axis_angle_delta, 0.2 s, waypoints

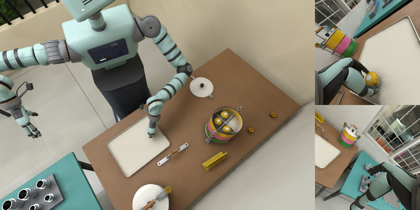R 367 -390 333, 0 0 -100, 100 0 0, 81, tips 13 -10 103, 18 89 104, 3 90 105. L 492 60 34, 0 0 -100, -87 50 0, 23, tips 13 -14 104, 13 -64 105, 5 -36 62. Base. Camera 794 34 1020, -41 11 -90, 36 93 -6

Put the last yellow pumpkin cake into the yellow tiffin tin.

right position: 0.0 0.0 0.0; rotation: -0.51 0.80 -0.31 0.2
left position: 0.1 0.2 0.2; rotation: -0.11 0.11 0.99 0.2; gripper: 0.6; thumb: 0.0 -0.6 -0.1; index: 0.1 0.5 -0.1; middle: 0.0 0.0 -0.3
base: 0.0 0.0 0.0
